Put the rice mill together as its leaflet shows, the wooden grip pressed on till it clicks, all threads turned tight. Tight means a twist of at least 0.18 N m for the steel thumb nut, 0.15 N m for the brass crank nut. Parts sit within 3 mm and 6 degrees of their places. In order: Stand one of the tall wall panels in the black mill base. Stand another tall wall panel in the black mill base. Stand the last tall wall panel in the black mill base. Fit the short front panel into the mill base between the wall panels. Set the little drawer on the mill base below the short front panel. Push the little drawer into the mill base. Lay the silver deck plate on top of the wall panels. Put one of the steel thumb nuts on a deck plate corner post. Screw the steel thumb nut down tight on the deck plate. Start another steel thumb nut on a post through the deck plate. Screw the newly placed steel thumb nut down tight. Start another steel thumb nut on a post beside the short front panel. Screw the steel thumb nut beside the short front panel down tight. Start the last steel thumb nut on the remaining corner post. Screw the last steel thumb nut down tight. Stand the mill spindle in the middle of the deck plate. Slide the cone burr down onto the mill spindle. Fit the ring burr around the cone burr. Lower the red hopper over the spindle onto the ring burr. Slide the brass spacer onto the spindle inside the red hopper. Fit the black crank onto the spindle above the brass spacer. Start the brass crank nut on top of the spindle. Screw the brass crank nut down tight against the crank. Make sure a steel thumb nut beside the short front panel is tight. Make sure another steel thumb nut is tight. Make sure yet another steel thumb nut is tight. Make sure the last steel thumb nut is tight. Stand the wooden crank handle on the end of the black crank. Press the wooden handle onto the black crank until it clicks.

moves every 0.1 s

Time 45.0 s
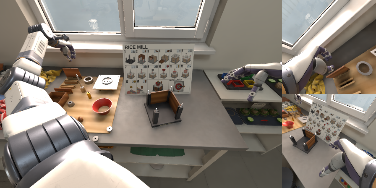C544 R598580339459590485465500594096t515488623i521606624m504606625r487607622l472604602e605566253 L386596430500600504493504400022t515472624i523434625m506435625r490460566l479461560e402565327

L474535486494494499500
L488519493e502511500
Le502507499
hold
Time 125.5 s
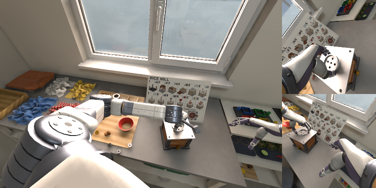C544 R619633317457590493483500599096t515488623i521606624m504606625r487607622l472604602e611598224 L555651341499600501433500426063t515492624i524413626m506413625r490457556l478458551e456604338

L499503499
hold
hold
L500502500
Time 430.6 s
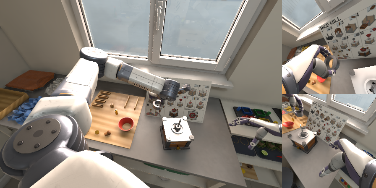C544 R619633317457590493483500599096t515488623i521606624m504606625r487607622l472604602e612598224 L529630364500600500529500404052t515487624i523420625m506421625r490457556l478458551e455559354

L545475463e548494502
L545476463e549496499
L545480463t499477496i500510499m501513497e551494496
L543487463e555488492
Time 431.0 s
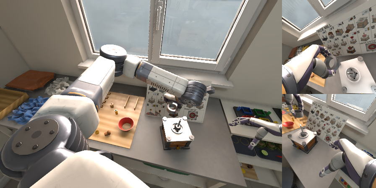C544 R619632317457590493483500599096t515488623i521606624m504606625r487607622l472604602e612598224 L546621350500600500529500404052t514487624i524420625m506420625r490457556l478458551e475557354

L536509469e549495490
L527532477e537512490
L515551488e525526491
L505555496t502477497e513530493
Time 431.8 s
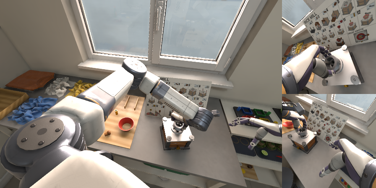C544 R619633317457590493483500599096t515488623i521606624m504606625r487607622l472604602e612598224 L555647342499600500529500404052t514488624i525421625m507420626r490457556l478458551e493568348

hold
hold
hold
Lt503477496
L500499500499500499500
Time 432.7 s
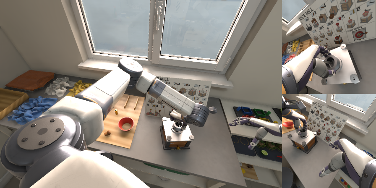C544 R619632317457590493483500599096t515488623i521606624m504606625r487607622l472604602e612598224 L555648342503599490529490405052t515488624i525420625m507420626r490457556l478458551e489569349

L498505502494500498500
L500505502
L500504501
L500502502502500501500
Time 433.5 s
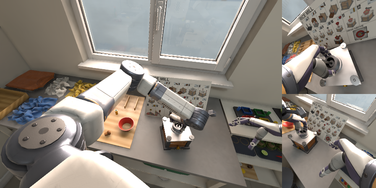C544 R619632317457590493483500599096t515488623i521606624m504606625r487607622l472604602e612598224 L555651342501600496529495404052t515488624i524421625m507421626r490457556l478458551e490571348

L502502498505500501500
hold
L500499500
hold
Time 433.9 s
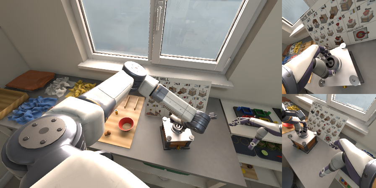C544 R619632317457590493483500599096t515488623i521606624m504606625r487607622l472604602e612598224 L555652342500600500529500404052t515488624i524421625m507421626r490457556l478458551e492571347

hold
L500502500501500500500e501498500
L500504499502500499500e503500499
L500504499e502501499
Le502501499
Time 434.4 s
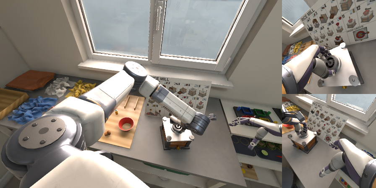C544 R619632317457590493483500599096t515488623i521606624m504606625r487607622l472604602e612598224 L555653342501600502529501404052t515488624i524421625m507421626r490457556l478458551e493571347

hold
hold
hold
L500500500t501488499i499505500m499507499
Lt499500500i500501500m500501500
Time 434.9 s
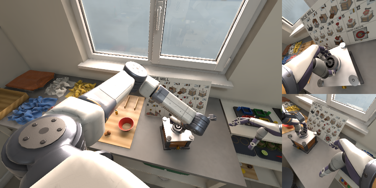C544 R619632317457590493483500599096t515488623i521606624m504606625r487607622l472604602e612598224 L555653342501600502529501404052t515488624i524421625m507421626r490457556l478458551e493572347

Lt500502500i500498500m500498500
L500498500t500504500i500496500m501496500
L500491500t500509500i500489500m500489500r500501502l500501501
L500484500t500512500i500487500m500486500r500504503l501502505
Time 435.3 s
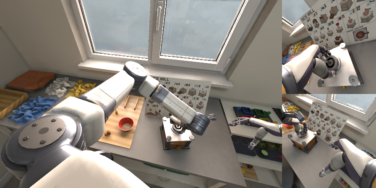C544 R619632317457590493483500599096t515488623i521606624m504606625r487607622l472604602e612598224 L555652342501600502529501404063t515493625i524415626m507415626r490457556l478458551e493571347

L500481500t500508500m499490500r500501505l500501503
L499483500i499496500r500501503l501502504
L499489500r500499505l501502503
Lt500499500
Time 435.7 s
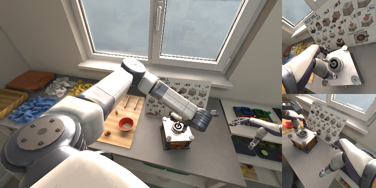C544 R619632317457590493483500599096t515488623i521606624m504606625r487607622l472604602e612598224 L555646342501600502529501404081t515501625i524405626m506405626r490459561l479461556e491568348

Lr500499503l500500502
Lr500500502
Ll500500501
L500493500t500489500i500510500m500511500r500501502l500500501
L500479500l500500501
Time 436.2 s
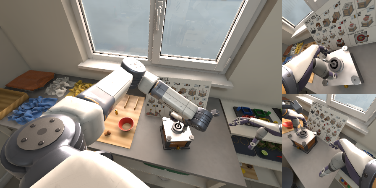C544 R619632317457590493483500599096t515488623i521606624m504606625r487607622l472604602e612598224 L555645342501600502529501404075t515498625i524408626m506408626r490459565l479461559e491568348

L496464502499500500500t500489500i500510500m500511500e491479506
L488455505497500499500t500490500i500510500m500512500e481471509
L474465510494500498500t500490500i500511500m500513500
L458490516491500498500t500491499i500512499m500513499
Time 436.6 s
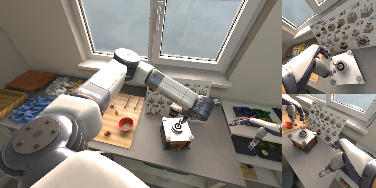C544 R618633317457590493483500599096t515488623i521606624m504606625r487607622l472604602e611598224 L551631344503600498529498404045t515484625i524423626m506425626r490460566l478461559e484559352

L447515520488500497500t500490499i500507499m500507499
L444526522487500497500t500496500i500506500m500504500
L444528522487500496500m500501500e428504499
L446527521487500496500t500498500i500503500
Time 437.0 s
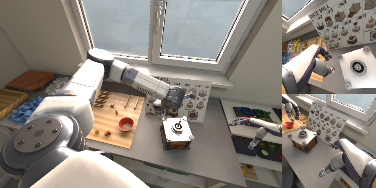C544 R619632317457590493483500599096t515488623i521606624m504606625r487607622l472604602e612598224 L531638351507598482528481406030t515477624i524431626m506432626r490460566l478461559e458561354

L446527520487500497500m500502499
L446526520487500497500t501490498i500504499m500505498r500500498l501499499
L445527521487500497500t500497500i500502500m500502500r499500500l501500500
L446527522488500496500t501491498i499505499m500504499r500500498l500500499
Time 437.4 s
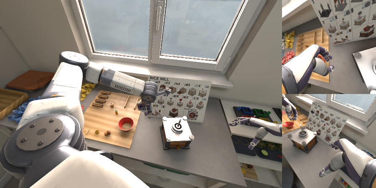C544 R619632317457590493483500599096t515488623i521606624m504606625r487607622l472604602e612598224 L512647357510594468527466410021t515471623i524434625m506435624r490459565l479461559e434562349

L445528522488500496500t499503501i500498500m500497501r500500501l500500501e461497483
L445528521488500496500
L446527521487501497500i501496501
L447528520487501497500
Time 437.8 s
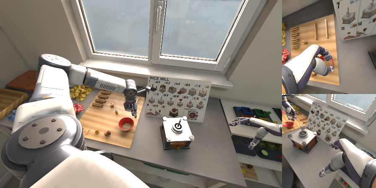C544 R619632317457590493483500599096t515488623i521606624m504606625r487607622l472604602e612598224 L489658366515585450525448418024t515473624i524433625m506433625r490460566l479461560e421561343

L452525519489500497500t500501500
L462520515492500497500
L475512510495500498500
L489505504
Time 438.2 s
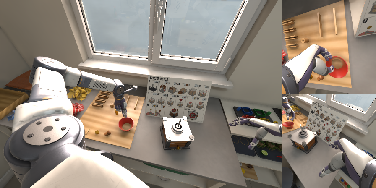C544 R619632317457590493483500599096t515488623i521606624m504606625r487607622l472604602e612598224 L474666371519578440522438425026t515473624i524432626m506433625r490459566l479461560e418562340

hold
hold
hold
L499507503
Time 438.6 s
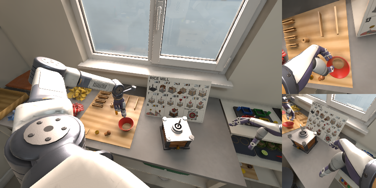C544 R619632317457590493483500599096t515488623i521606624m504606625r487607622l472604602e612598224 L473666372518578440522437425026t515473624i524432626m506433625r490459566l479461560e417562341

L499514505
L499519505
L500520503
L501520498
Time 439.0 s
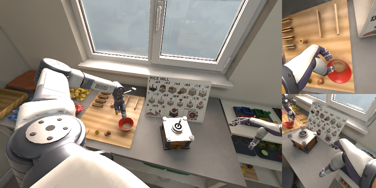C544 R619632317457590493483500599096t515488623i521606624m504606625r487607622l472604602e612598224 L473672373518578440522437425026t515473624i524432626m506433625r490459566l479461560e421565342

L501519494
L502515493
L501511495
L501506498500500500500
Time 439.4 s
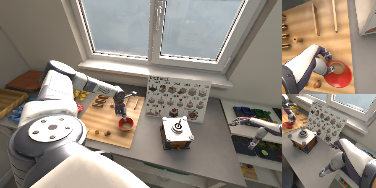C544 R619632317457590493483500599096t515488623i521606624m504606625r487607622l472604602e612598224 L474678371518578440522437425026t515473624i524432626m506433625r490459566l479461560e423568343

hold
L500501500
hold
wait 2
Lt500496500i500506500m500505500
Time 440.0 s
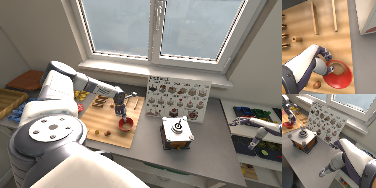C544 R619632317457590493483500599096t515488623i521606624m504606625r487607622l472604602e612598224 L473679371518578440522437425026t515473624i524432626m506433625r490459566l479461560e423568343

hold
Lt500496500i500506500m500505500
Lt500496500i500506500m500505500
Li500506500m500505500
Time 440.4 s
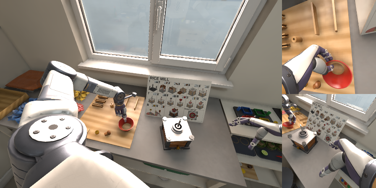C544 R619632317457590493483500599096t515488623i521606624m504606625r487607622l472604602e612598224 L473679371518578440522437425014t515469624i524440626m506439625r490459566l479461560e423568343

Lt500496500i500506500m500505500
Lt500496500i500506500m500505500
Lt500496500i500506500m500505500
Lt500496500m500505500
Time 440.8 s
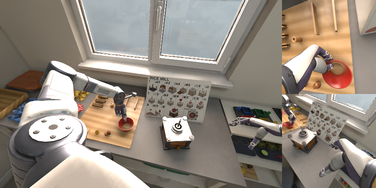C544 R619632317457590493483500599096t515488623i521606624m504606625r487607622l472604602e612598224 L473679371518578440522437425003t515464624i524447626m506445625r490459566l479461560e423568343

Lt500496500i499503499m500504500
Lt500496499i499505499m500502499
Lt502485494i497509496m500506496r500500497l500500498
Lt503476489i496513494m499510493
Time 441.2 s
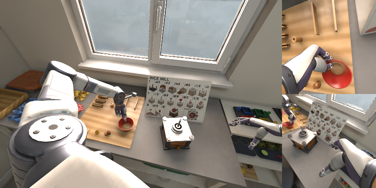C544 R619632317457590493483500599096t515488623i521606624m504606625r487607622l472604602e612598224 L473679371518578440522437425000t515462624i524450626m506449625r490459566l479461559e423568343

Lt503475488i496514494m499511494r500500497l501500497
Lt503475488i496515494m499511494r500500497
Lt503474488r500500497l501499497
L501493500m499512493r500500497
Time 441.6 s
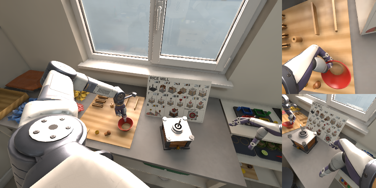C544 R619632317457590493483500599096t515488623i521606624m504606625r487607622l472604602e612598224 L473679371518578440522437425000t514461623i523451625m506449624r490460562l479460556e423568343

L502480500t504473487i496515493r500500497l500500498
L511468498t505472486l500500498e492485498
L525462494r500499497l500500498
L539461490i496513494l500499498
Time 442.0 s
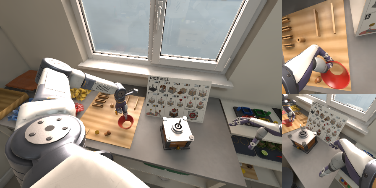C544 R619632317457590493483500599096t515488623i521606624m504606625r487607622l472604602e612598224 L478670370518578440522437425000t514461624i523452625m508449624r490459558l479460553e421564342

L545462490
L548463490m497513492r499499499l500499499
L548464490i494511495m496514492l500499499
L547464489
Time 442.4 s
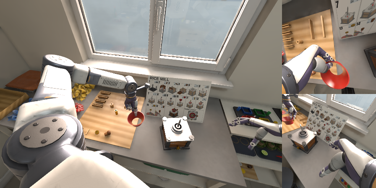C544 R619633317457590493483500599096t515488623i521606624m504606625r487607622l472604602e611598224 L495655366518578440522438425000t514461623i526453625m506448624r490458557l478459551e425562345

L547464489t506472486r500499499e524491512
L548464489e526490512
L548464489
L548464489
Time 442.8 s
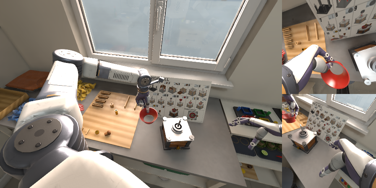C544 R619632317457590493483500599096t515488623i521606624m504606625r487607622l472604602e612598224 L513642362518578440522437425000t515461623i526453625m509449624r490457556l478458551e435559349

L548464489
L547464489
L547464489t506472486
L548465489
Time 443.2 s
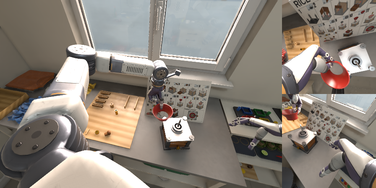C544 R619632317457590493483500599096t515488623i521606624m504606625r487607622l472604602e612598224 L531628357518578440522437425000t515461623i526453625m509449624r490457556l478458551e448556353

Re500500499 L550467489e544487506
L546484490e543493504
L538511492t507472486i493512494m496515491e539502502
L525539494
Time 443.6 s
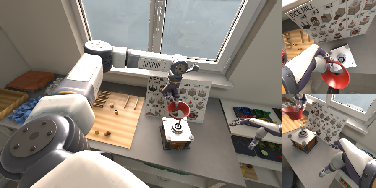C544 R619633317457590493483500599096t515488623i521606624m504606625r487607622l472604602e611598224 L549622354518578440522437425000t515461623i526452625m508449624r490457556l478458551e464554355

L511553498500499500500
L503551499i495515493m498513493
L499542500
L499526500
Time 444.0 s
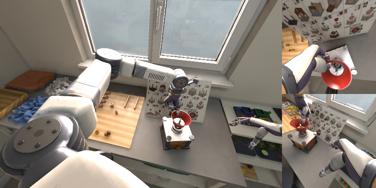C544 R619632317457590493483500599096t515488623i521606624m504606625r487607622l472604602e612598224 L552640353518578440523437426000t516461623i522450626m507450624r490457556l478458551e469561354

L500513500
Li497518492m498511493
hold
L499499500t504472486m499510494
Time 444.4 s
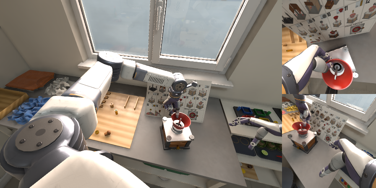C544 R619632317457590493483500599096t515488623i521606624m504606625r487607622l472604602e612598224 L552643353518578440523437425000t518461624i525450626m503452623r490457556l478458551e470563354

L499499500500500499500i494515493m502507497
L498500498503500496500
L498502497505500493500
L497502496506500492500t502471486i492513494m499511493
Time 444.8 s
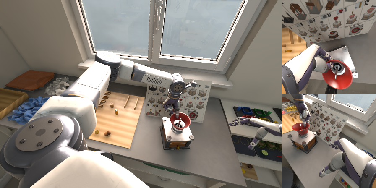C544 R619632317457590493483500599096t515488623i521606624m504606625r487607622l472604602e612598224 L552644352522579443520439423000t519461624i527451625m507450625r490457556l478458551e467563354

L497502497506499492500e484499500
L499501498504499494500
hold
L500500500
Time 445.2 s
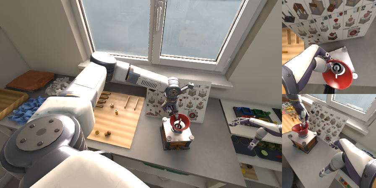C544 R619633317457590493483500599096t515488623i521606624m504606625r487607622l472604602e612598224 L551645352528580447516442420000t519461624i527451625m508451624r490457556l478458551e463564354

hold
Lt500471486m497510494
L500499500499500502500
L500499500499500504500
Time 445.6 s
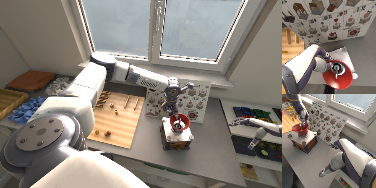C544 R619633317457590493483500599096t515488623i521606624m504606625r487607622l472604602e612598224 L551645352528580447516442420000t519461624i527451625m508450624r490457556l478458551e463564354

L501499500498500507500
L502499501497500509500
L502499501497500510500
L501499501498500508500
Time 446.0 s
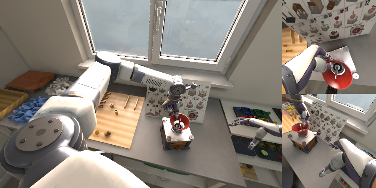C544 R619633317457590493483500599096t515488623i521606624m504606625r487607622l472604602e612598224 L551645352521581445522441422000t519461624i527451625m508450624r490457556l478458551e469563354

L500500500499500506500
hold
hold
hold
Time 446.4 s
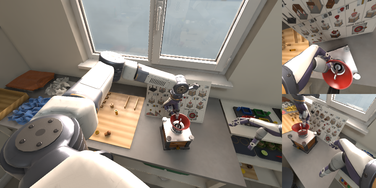C544 R619633317457590493483500599096t515488623i521606624m504606625r487607622l472604602e612598224 L551645352515581444526442423000t519461624i527451625m508450624r490457556l478458551e472563354

Lt499471486m497509495
L500500500499500500500
L499502502496500499500
L499505504492500497500
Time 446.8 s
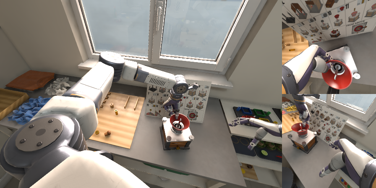C544 R619633317457590493483500599096t515488623i521606624m504606625r487607622l472604602e612598224 L551645352515580443525441424000t517461624i527451625m506450624r490457556l478458551e471564354

L498508506490500497500
L498508506490500497500
L499508503493500498500
L500506500
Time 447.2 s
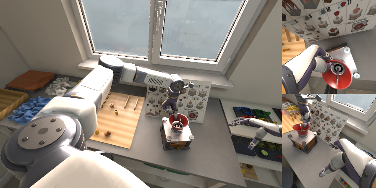C544 R619633317457590493483500599096t515488623i521606624m504606625r487607622l472604602e612598224 L551648354518572434523431431000t517461624i527451625m505450624r490457556l478458551e470567353

L501504497500500500500
L501501496502500501500e504495501
L502499495505500502500e504492501
L502498496509500502500
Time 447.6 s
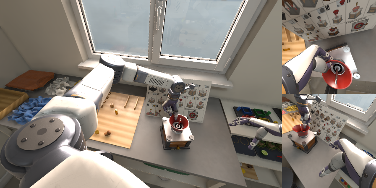C544 R619632317457590493483500599096t515488623i521606624m504606625r487607622l472604602e612598224 L551648352517575436524434429000t517461624i527451625m505450624r490457556l478458551e471566353

L501498497509500503500t500471486i492514493
L500500498508500502500
hold
L500500500502500501500
